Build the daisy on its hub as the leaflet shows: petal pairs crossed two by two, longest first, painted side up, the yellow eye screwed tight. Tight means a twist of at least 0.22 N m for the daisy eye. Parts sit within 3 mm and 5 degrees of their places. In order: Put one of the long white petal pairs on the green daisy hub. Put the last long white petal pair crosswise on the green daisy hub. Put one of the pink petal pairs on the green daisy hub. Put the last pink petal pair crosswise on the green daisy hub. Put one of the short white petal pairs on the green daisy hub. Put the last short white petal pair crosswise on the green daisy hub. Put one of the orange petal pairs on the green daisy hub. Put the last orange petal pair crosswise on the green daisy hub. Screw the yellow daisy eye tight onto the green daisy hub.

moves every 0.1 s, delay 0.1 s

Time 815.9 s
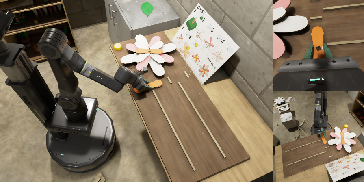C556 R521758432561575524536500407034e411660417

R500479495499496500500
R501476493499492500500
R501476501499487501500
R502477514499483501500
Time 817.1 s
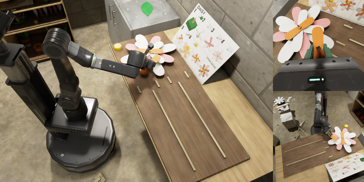C556 R523736458537576554583500444034e416661417

R499498549501481500500
R499500547501481500500
R498504543501481500500
R497507539501481500500
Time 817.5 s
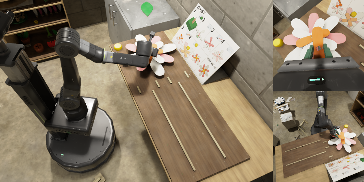C556 R523735479520576562595500469034e427663421

R496508533501482500500
R495508525501484500500
R496505513500491500500
R498501504500497500500
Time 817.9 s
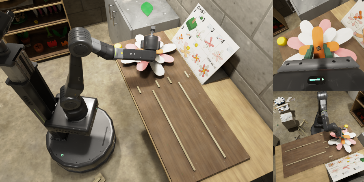C556 R522738494503576565600501495034e438667426

hold
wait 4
R499499499
hold
hold
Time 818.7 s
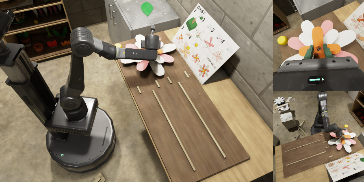C556 R522739495501576565600501498034e439667426

R499500499
R499501499
R499503499501499499500
R499504499
R499505499500500500500
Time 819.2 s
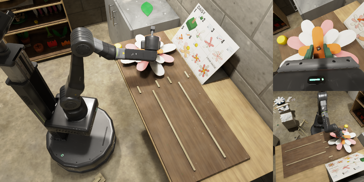C556 R521740494501575566600500499034e440667426

R499505500
R499505500
R499504500
R499504499
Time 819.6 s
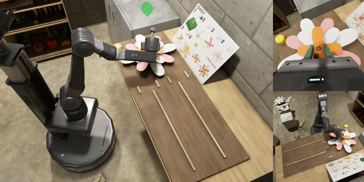C556 R522742494501575566600500498034e440668426

R499505499
R499505499
R499505500
R499503500500500500514
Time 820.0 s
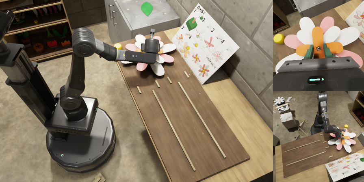C556 R521745494501575566600500498034e441668426

R499502500
hold
hold
hold
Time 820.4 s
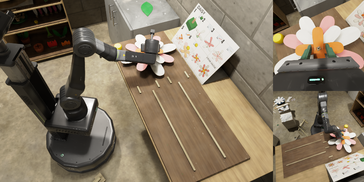C556 R522745495501575566600500498048e441668427

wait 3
R499494497500500500504
R499488493
R499479487
R500475484501500499522
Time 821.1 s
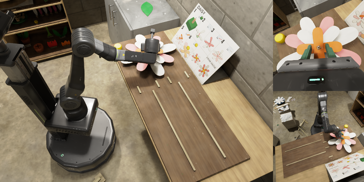C556 R522742493501575566600500498048e440668426

R505477489504503498500
R510482498508506497500
R513489508511509495500
R514493515513511494500
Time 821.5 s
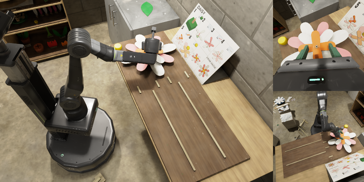C556 R525733490507570571600497492070e437666423

R512498521513512494500
R510502524513513493500
R506504527511514493500
R502505529509516493500
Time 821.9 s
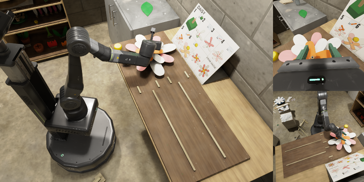C556 R530733499527554580596491474070e435666425

R499506530507518494500
R496507529504519496500
R492509529499519498500
R489510529494518499500
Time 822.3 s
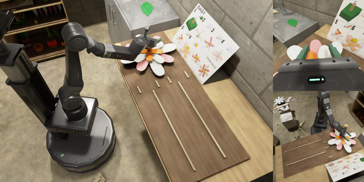C556 R530736512550545574585488449070e431665432

R485510530491516499500
R481509529489515500500
R476509526487515501500
R472507523487515502500
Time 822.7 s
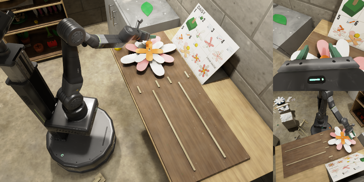C556 R523741524565554553571480433070e426665440

R468506519488513505500
R465504514489512509500
R462503510489509513500
R460502507490506516500
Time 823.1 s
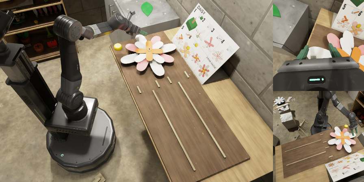C556 R509743532567568530560473425070e420666448

R458501502491503517500
R458499497492501518500
R457499492492500518500
R458500487492499518500
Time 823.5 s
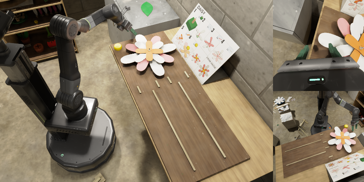C556 R491744533549585518564479426070e416666449

R460503483493499518500
R462505480493499518500
R467508476493500519500
R474511474493500519500
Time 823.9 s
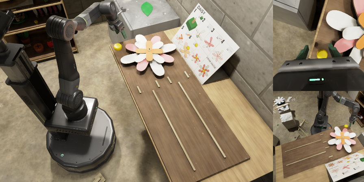C556 R474745526525596509569489429070e413664446

R485515473494501517500
R494516474494502515500
R499511483496502510500
R501504493
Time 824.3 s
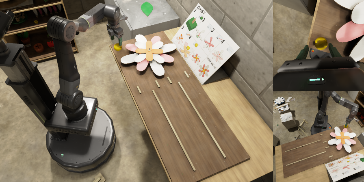C556 R468752516501600500570499428070e414664444

hold
hold
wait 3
R501500499
hold
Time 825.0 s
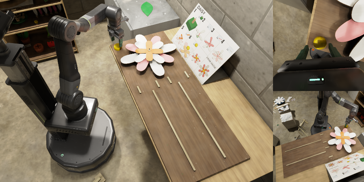C556 R468752515500600500569500428070e415664445

hold
hold
R501501497
R503504495
R502507496
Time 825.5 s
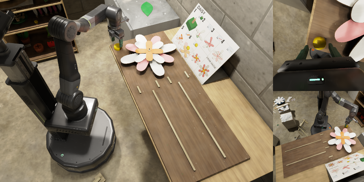C556 R469753514500600500569500428070e415664445

R501511498
R500514500
R500514499
R500511499
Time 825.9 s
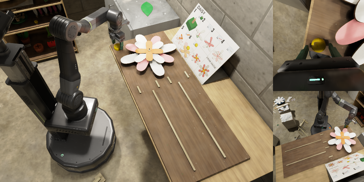C556 R469758514500600500569500428070e416665446

R500507499
hold
hold
R500499499501500500460
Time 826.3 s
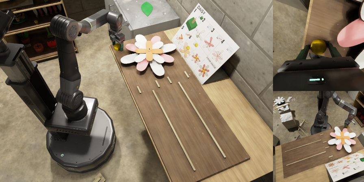C556 R469761514500600500569500428070e417665447

R500500499501500500460
R500500499500500500460
hold
hold
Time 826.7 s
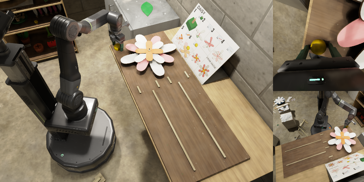C556 R469761514500600500569500428063e417665447

R500499499500500500460
R500499499500500500490
R500499499500500500490
R500500499500500500490
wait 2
R499499500
hold
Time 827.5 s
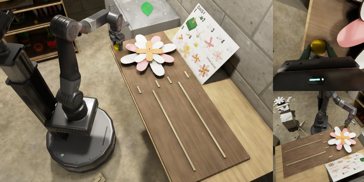C556 R469761514500600500569500428052e417665447

hold
hold
R500490499
R500480499
R499472498500501500500
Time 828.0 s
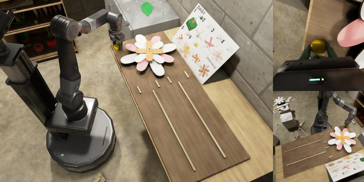C556 R469759514500600500569500428052e416665447

R501470497501503500500
R510471493501506500500
R522473489500508501500
R533476486499509500500
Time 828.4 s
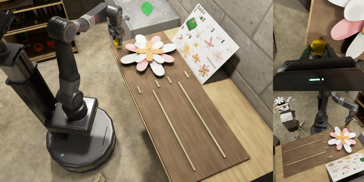C556 R470747513500600501566501425052e415664442

R541481484499510500500
R547485482500511500500
R550489481500511499500
R551492480500511499500
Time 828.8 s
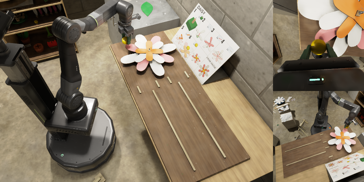C556 R487739506499600500554501416052e421665444

R550495480500510499500
R548498480500509499500
R545501481500509499500
R538505484500508500500
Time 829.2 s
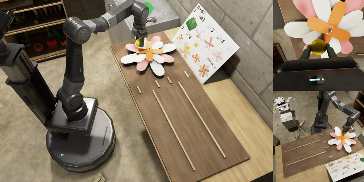C556 R509737498500600500541500409052e432668447

R530507487500506500500
R517505492
hold
hold
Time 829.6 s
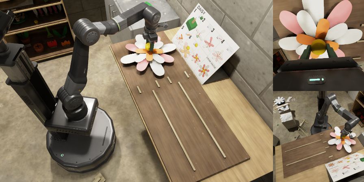C556 R522739493499600500533501405052e441672449

hold
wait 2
R498498500
hold
hold
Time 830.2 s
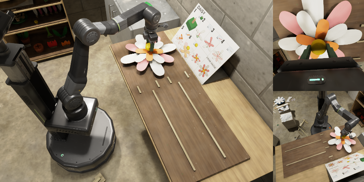C556 R522739493500600500533500406052e440672449

hold
R498500499
R498501500
R498502500
R499504499
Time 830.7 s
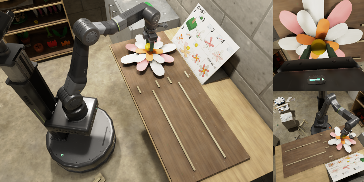C556 R521740493500600500533500406052e440672449

R499504499
R499504499
R499504499
R499504499
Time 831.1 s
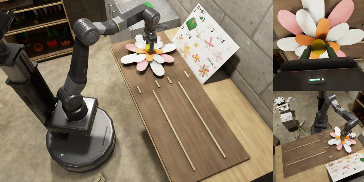C556 R521742493500600500533500406052e440672449

R499504499
R499504500
R499505499
R499507499
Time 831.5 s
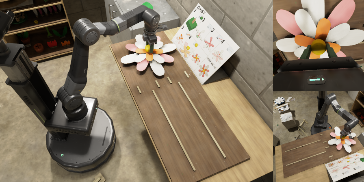C556 R521743493500600500533500405052e440672449

R499505499
R499499499
hold
hold
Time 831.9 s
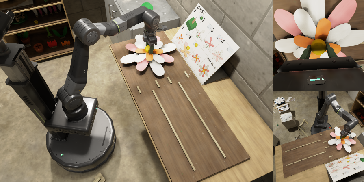C556 R521744493500600500533500405052e441672449

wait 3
R498499499500523500500
R498499499500546500500
R499499500500555500500
R499499500500555500500
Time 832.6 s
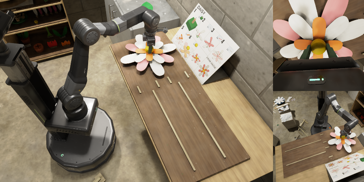C556 R521744493500600500500500400052e440672449

R499499499500555500500
R499499499500555500500
R499499499500555500500
R499499499500555500500
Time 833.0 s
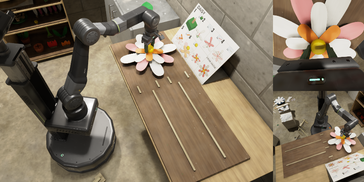C556 R521745493500600500428501431051e440672449

R499499499500555500500
R498499499500556501500
R498499498500556501500
R498499498500555501500
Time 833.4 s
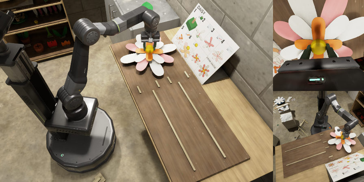C556 R521745493501600500400501506051e441672449

R498499498500555501500
R498499499500555501500
R498499499500556501500
R497499499500556501500
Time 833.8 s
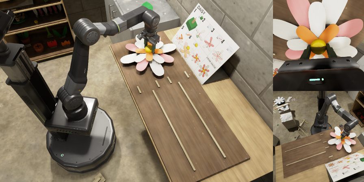C556 R522745493501600500436500577051e441672449

R497499499500555501500
R498499499500555501500
R498500499500555500500
R498500499500555500500
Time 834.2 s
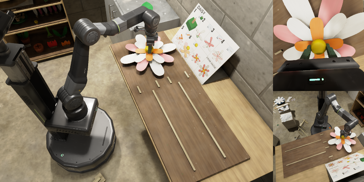C556 R522745493500600500512500599051e441672449

R498499500500556500500
R498499500500556501500
R498499500500555500500
R498499500501555500500
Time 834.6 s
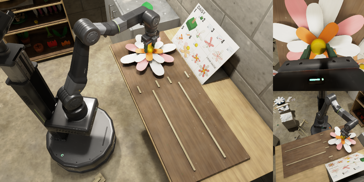C556 R522745493500600500581500559051e441672449

R498499500501555500500
R498499500501555500500
R498499500500556500500
R499499500500552500514
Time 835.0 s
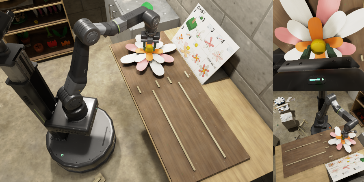C556 R521745493500600500598500481051e441672449

R499499500500533500511
R499499500501509500500
R499499500501480500500
R499499500500457500500
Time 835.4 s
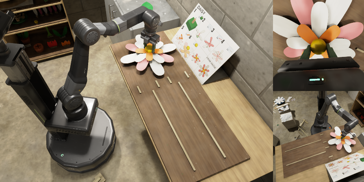C556 R521745493500600500578500437051e441672449

R499499499500446500500
R499499499500444500500
R499499499500444500500
R499500499500444500500
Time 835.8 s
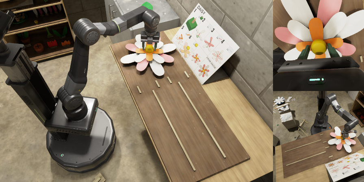C556 R521745493500600500600500504062e441672449

R499500499500445500500
R499499499500445500500
R499498499500444500500
R499499499500444500500
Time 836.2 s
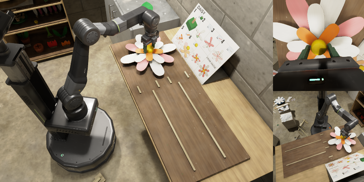C556 R521745493500600500565500576062e441672449

R500499499500445500500
R500499500500445500500
R499499500500444500500
R499500499500444500500
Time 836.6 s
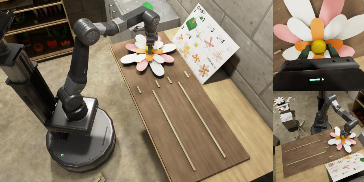C556 R521745493500600500489500599062e441672449

R499499499500445500500
R499499499500445500500
R499499499500444500500
R499499499500444500500
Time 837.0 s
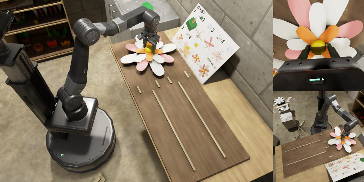C556 R521745493500600500420500560062e441672449

R499499499500445500500
R499499499500445500500
R499499499500444500500
R499499500500444500500
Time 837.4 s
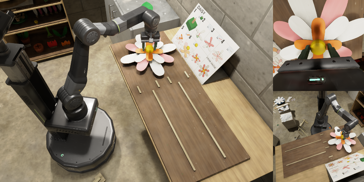C556 R521745493500600500402500482062e441672449

R499499500500444499500
R499500499500445499500
R499499499500445500500
R500499499500444500500
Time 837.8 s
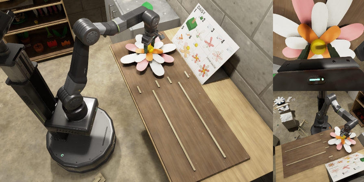C556 R521745493500600500447500415062e440672449

R500499499500444500500
R499499499500448500460
R499499499500467500460
R499499499500487500460
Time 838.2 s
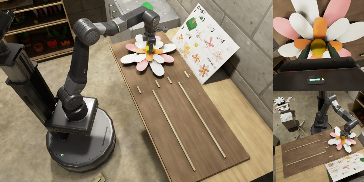C556 R521745493500600500524500403062e441672449

R499499499500498500460
R499499500500500500490
R499499500500500500490
R499499500501500500490
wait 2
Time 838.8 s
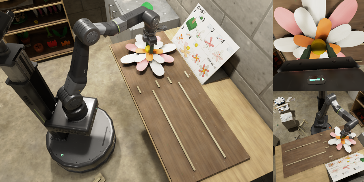C556 R521745493500600500535500406051e441672449

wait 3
R499499499500523500500
R499499499500546500500
R499499499501555500500
R499499499500555500500
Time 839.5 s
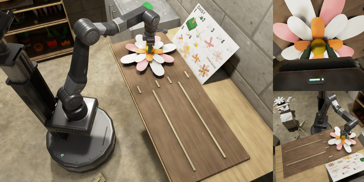C556 R521745493500600500493500400051e441672449

R499499499500556500500
R499499499500556500500
R499499499500555500500
R499499499500555500500
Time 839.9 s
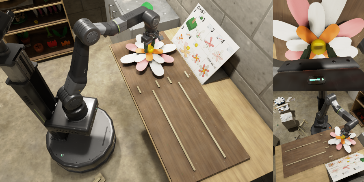C556 R521745493500600500422500437051e441672449

R498499499500556500500
R498499499500556500500
R498499499500556500500
R498500499500555500500
